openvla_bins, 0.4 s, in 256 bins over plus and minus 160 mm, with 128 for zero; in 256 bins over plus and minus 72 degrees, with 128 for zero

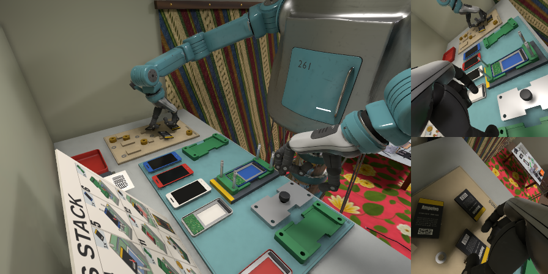R -162 -31 833, -20 92 35, 76 -7 64, 26, tips 16 18 106, 16 75 108, 6 44 75. L 189 85 423, 0 85 52, 82 30 -49, 40, tips 15 -9 116, 15 -84 117, 6 -43 74. Base. Camera 443, 0 -86 -52

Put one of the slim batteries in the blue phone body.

130 138 134 129 128 129 70 128 128 128 128 128 128 128 128 128 128 128 128 128 128 128 106 128 128 128 128 128 128 128 128 128 128 128 128
